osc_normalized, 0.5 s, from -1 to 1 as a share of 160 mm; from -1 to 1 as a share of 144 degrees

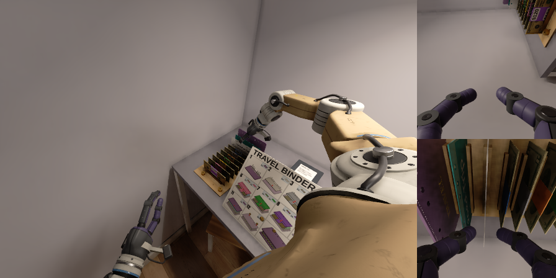R 451 -622 135, 44 1 -90, -2 100 0, 24, tips 0 -21 146, 0 20 146. L 368 -105 229, 66 -75 0, 0 0 -100, 23, tips 0 20 146, 0 -20 147. Base. Head -40 39. Camera 80 -59 667, 59 -50 -63, -65 -76 0

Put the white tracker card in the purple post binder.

[-0.019, -0.014, -0.098, -0.005, 0.001, -0.003, 0.93, 0.000, 0.074, 0.000, 0.000, -0.059, 0.000, 0.000, 0.000, 0.000, 0.000, 0.000, 0.000, 0.63, 0.000, 0.000, 0.000, 0.000, 0.000, 0.000, 0.000, 0.000, 0.000, 0.000, 0.000]
